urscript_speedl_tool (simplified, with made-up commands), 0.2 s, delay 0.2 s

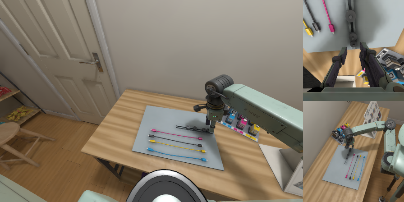R 311 454 297, 25 97 -7, 29 0 96, 32. Base. Head 19 43. Camera 523, 0 68 73, 100 0 0

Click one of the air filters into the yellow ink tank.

speedl(in_tool([0.020, 0.002, 0.067, 0.00, 0.00, 0.00]), a=5)
rq_move(187)
set_base([0.000, 0.000, 0.00])
set_head([0.00, 0.00])
